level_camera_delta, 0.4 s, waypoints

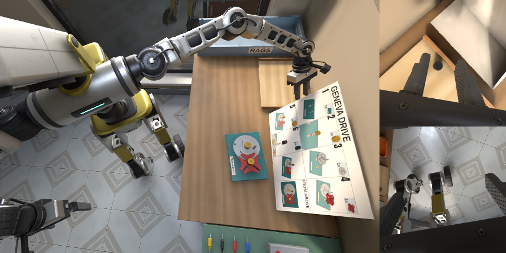R -435 589 -34, 0 100 0, -91 0 -42, 110. L 418 732 439, 26 85 -46, -87 -1 -50, 35. Base. Camera 824, -9 92 39, 99 10 0

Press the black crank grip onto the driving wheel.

L501506500500500499500 B500500500
